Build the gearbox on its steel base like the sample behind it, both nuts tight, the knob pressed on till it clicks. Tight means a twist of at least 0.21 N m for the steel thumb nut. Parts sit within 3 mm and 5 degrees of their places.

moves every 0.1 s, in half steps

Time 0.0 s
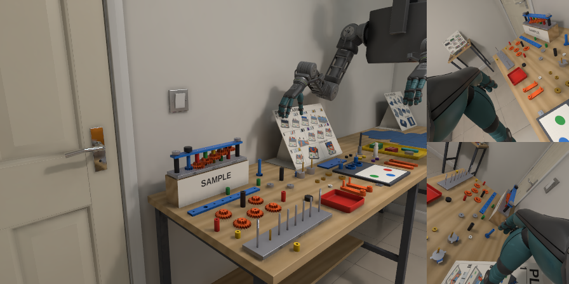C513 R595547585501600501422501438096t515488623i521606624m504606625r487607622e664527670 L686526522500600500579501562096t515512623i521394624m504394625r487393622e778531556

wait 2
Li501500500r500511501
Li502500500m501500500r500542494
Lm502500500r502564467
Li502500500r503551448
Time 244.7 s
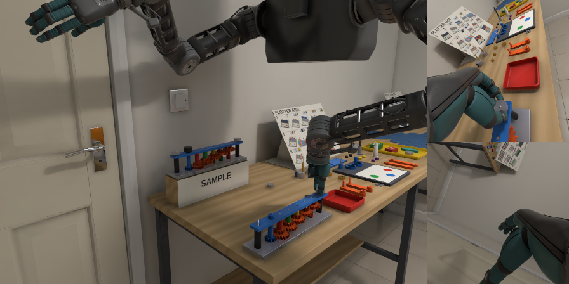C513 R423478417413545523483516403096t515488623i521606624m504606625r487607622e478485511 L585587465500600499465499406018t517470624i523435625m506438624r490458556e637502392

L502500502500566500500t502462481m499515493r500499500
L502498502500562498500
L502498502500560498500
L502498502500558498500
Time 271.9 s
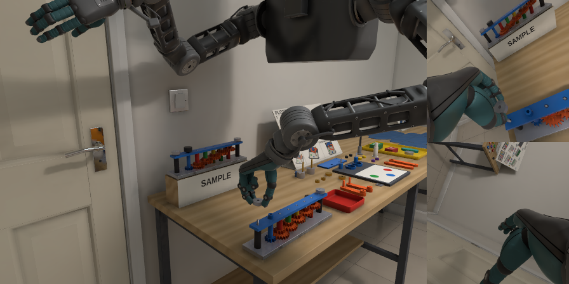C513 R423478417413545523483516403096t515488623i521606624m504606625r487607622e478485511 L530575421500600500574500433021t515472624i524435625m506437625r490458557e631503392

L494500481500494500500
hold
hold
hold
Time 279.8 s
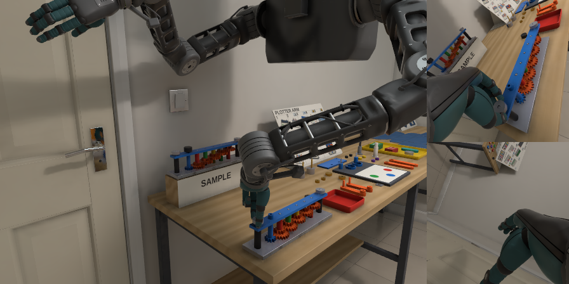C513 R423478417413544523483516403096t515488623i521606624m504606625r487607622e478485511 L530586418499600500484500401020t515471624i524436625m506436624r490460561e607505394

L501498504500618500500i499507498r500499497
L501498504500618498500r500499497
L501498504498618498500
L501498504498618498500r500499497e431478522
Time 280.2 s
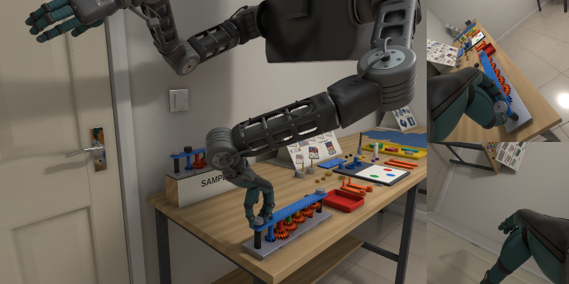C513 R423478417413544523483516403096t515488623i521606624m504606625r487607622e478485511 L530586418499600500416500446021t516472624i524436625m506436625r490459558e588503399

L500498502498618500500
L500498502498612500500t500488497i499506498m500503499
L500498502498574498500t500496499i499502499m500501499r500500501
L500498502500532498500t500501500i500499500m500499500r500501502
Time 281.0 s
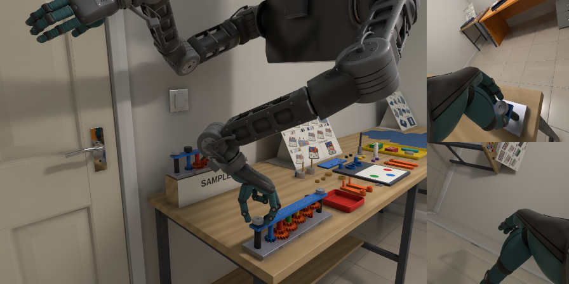C513 R423478417413545523483516403096t515488623i521606624m504606625r487607622e478485511 L530586418500600500400500508033t516477625i524430626m506430625r490460560e580499401

Lt499501500r500501506
Li499500500m500499501r500500505
L500498500
L500496500500494500500
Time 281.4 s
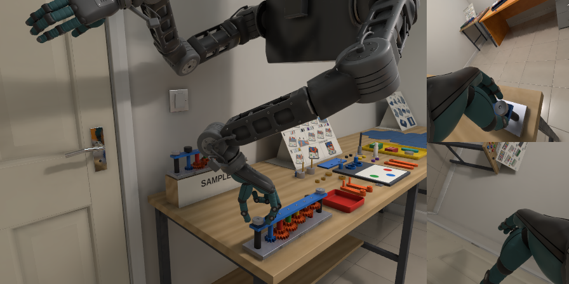C513 R423478417413545523483516403096t515488623i521606624m504606625r487607622e478485511 L530586418500600500400500508034t515478625i524429626m506428626r490460566e580499401

L500496500500458500500
L500498500500414500500e523510493
L502500498500390500500
L500500498500384500500
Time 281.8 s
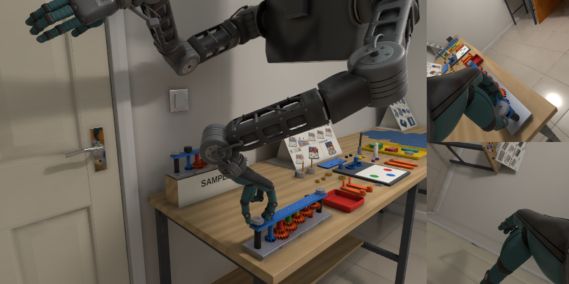C513 R423478417413545523483516403096t515488623i521606624m504606625r487607622e478485511 L530585418500600500414500450034t515478625i523429626m506428626r490460566e584501400

L502502498500384500500
L500502498500384500500e580516474
L500502498502384500500
L500500498502382500500
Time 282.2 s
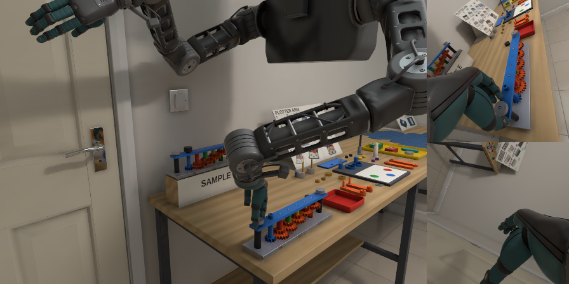C513 R423478417413545523483516403096t515488623i521606624m504606625r487607622e478485511 L529586418501600500480500402034t515478625i523429626m506428626r490460566e600505395

L502500500500382502500
L502500500500384502500e609498484
L502500500500388502500
L500500500500394502500t500497500i500503500m500503500e591502504
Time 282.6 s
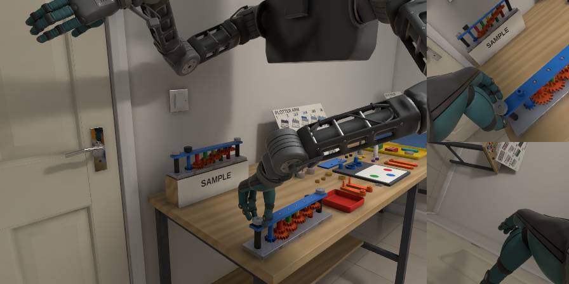C513 R423478417413545523483516403096t515488623i521606624m504606625r487607622e477485511 L530586418501600500558499419034t515478625i523429626m506428626r490460566e621505392

L500502502501426504500t500494500i500505500m500506500
L499504504501466504500i500506500e532510513
Lt500495500i500506500m500506500
L498502500t500495500i500506500m500505500
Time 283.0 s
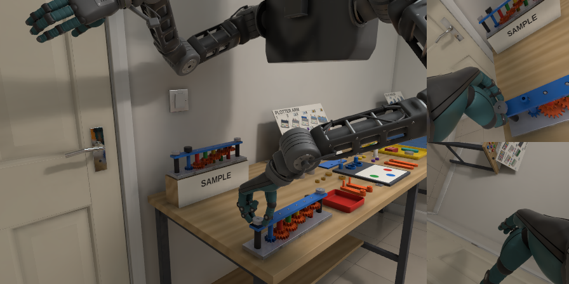C513 R423478417413545523483516403096t515488623i521606624m504606625r487607622e478485511 L529586418500600500576500435023t515473625i524435626m506435626r490460566e629507394

L500502500498530500500t500495499i500502499m500502499
L500502500498568498500t501489497i499504498m500503498r500499498e444496490
L500502500500596498500t501485495i499507497m500506497r500500497
L500500502502610500500
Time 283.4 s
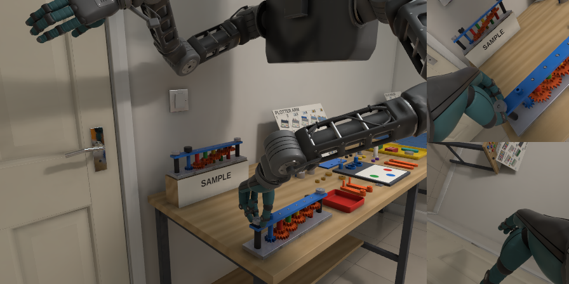C513 R423478417413545523483516403096t515488623i521606624m504606625r487607622e478485511 L530586418500600499536499407020t516470624i524435625m506435625r490460563e620506393

L499498504502616500500i499509498m500507497r500500497
L499498504500618500500i499508498r500500497
L501498504500618500500t500486496
L501498504500618500500m499506498r500499497e398476519
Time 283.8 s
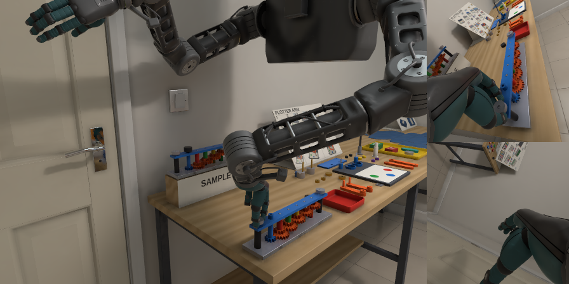C513 R423478417413544523483516403096t515488623i521606624m504606625r487607622e478485511 L530586418499600500454500411020t516472624i524436625m507437625r490460560e599506396

L500496502498618498500
L500496502498618498500e420472520
L501498504498618498500t500485496i499506498m500505498r500499498
L500496502500618500500
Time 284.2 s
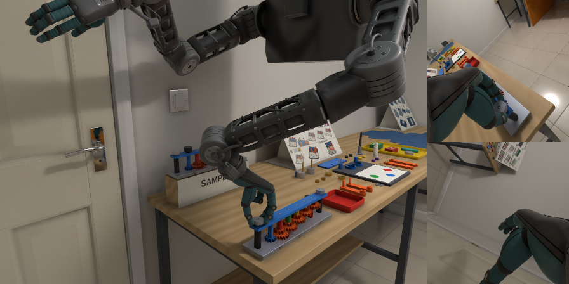C513 R423478417413544523483516403096t515488623i521606624m504606625r487607622e478485511 L530586418500600500403500475020t516472624i524436625m506437625r490458558e583501400

L498496502500596500500t500492498i499503499m500503499r500500499
L500496502498552498500t500499500i500501500m500501500r500501501
Lt500502500i500499500m500498500
L500498502500502500500t499504500i500497500m500496500
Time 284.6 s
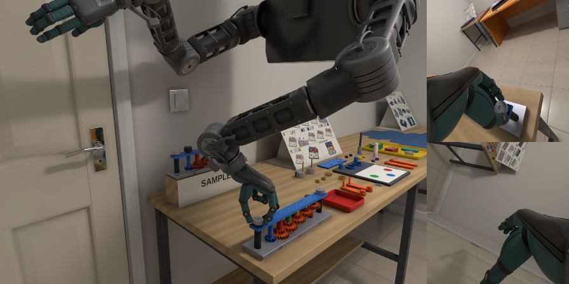C513 R423478417413545523483516403096t515488623i521606624m504606625r487607622e478485511 L530586418500600500400500508024t517474625i524435625m506436625r490459558e579499401

Lt499506500i500494500m500493500r500500502
Lt499505500i500494500r500501505
Lt499502500i500496500r500501506
Lr500501505
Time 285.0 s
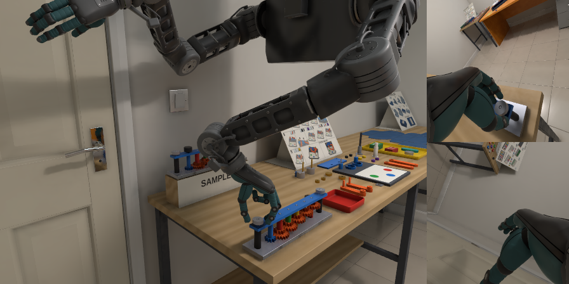C513 R423478417413545523483516403096t515488623i521606624m504606625r487607622e478485511 L530586418500600500400500508034t516478625i524429625m506429625r490460563e579499401

Lm501499500r500500503
L500498500
L500496500
Lr500500501
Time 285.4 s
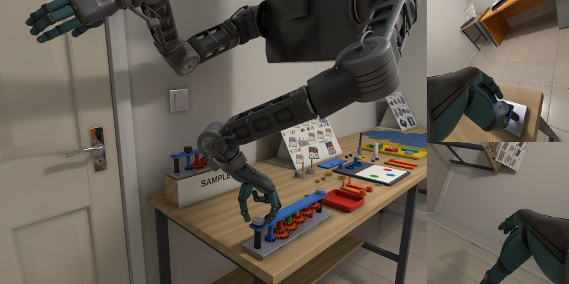C513 R423478417413545523483516403096t515488623i521606624m504606625r487607622e478485511 L530585418500600500400500508035t515478625i524428625m507429625r490460565e579499401

hold
hold
L500500498500454500500
L500500498500408500500e525512492
L501502496500384500500
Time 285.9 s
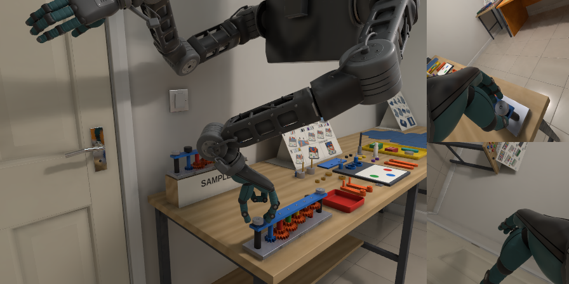C513 R423478417413545523483516403096t515488623i521606624m504606625r487607622e478485511 L530585418500600500403500477035t515478625i524428625m507429625r490460566e582500400

L502502498500384500500
L502502500500384500500
L500500498500384500500e582514473
L500500498502382500500
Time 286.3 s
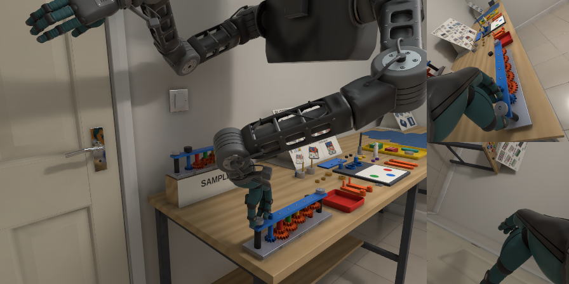C513 R423478417413545523483516403096t515488623i521606624m504606625r487607622e478485511 L530586418500600499452499412035t515478625i524428625m507429625r490460566e595504396

L500500498502382500500
L502502500500384500500e608506480
L502500498500386502500
L500498498500392502500
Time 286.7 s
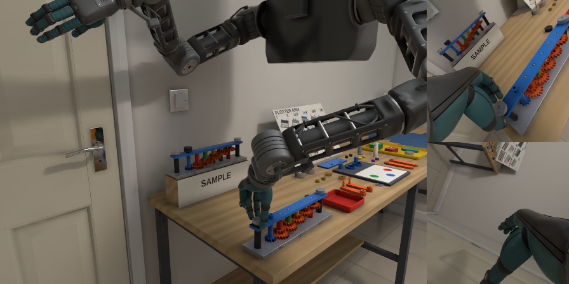C513 R423478417413545523483516403096t515488623i521606624m504606625r487607622e477485511 L530586418501600499533499406035t515478625i524428625m507429625r490460566e616505392

L500500500500398502500t500498500i500501500m500501500
L498500502501426504500t500494500i500510500m500505500
L500502502501464504500
Lt500495500i499505500m500505500
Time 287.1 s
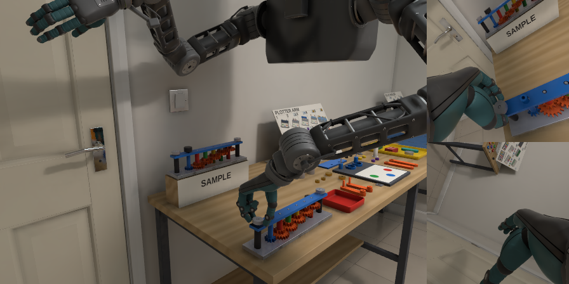C513 R423478417413545523483516403096t515488623i521606624m504606625r487607622e478485511 L530586418500600500576500435025t515474625i524435626m507432625r490460566e628505392

L500502500t500495500i499500500m500505500
L502504500498526500500t499500500m500505500
L500504500498562500500t500495499i499506499m500502499r500500499
L500502500500590498500t500491497i499509498m499504498r500500497
